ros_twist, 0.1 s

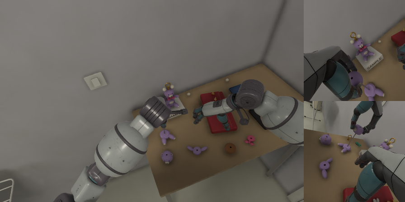R 612 143 100, 0 -1 -100, 25 97 -1, 119, tips 21 -14 152, 30 130 154, 6 130 155. L 592 367 159, 1 1 -100, -95 -32 -1, 44, tips 21 -24 153, 30 -89 155, 6 -89 154. Base. Camera 128 224 872, 61 22 -76, 15 -98 -16

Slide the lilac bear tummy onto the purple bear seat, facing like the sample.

right_twist: {linear: {x: 0.000, y: 0.000, z: 0.000}, angular: {x: 0.00, y: 0.00, z: 0.00}}
right_gripper: {position: 0.119}
right_thumb: {thumb_x: 0.000, thumb_y: 0.000, thumb_z: 0.000}
right_index: {index_x: 0.000, index_y: 0.000, index_z: 0.000}
right_middle: {middle_x: 0.000, middle_y: 0.000, middle_z: 0.000}
left_twist: {linear: {x: 0.001, y: -0.002, z: -0.030}, angular: {x: 0.00, y: 0.00, z: 0.00}}
left_gripper: {position: 0.029}
left_thumb: {thumb_x: 0.000, thumb_y: 0.000, thumb_z: 0.000}
left_index: {index_x: 0.000, index_y: 0.000, index_z: 0.000}
left_middle: {middle_x: 0.000, middle_y: 0.000, middle_z: 0.000}
cmd_vel: {linear: {x: 0.000, y: 0.000}, angular: {z: 0.00}}
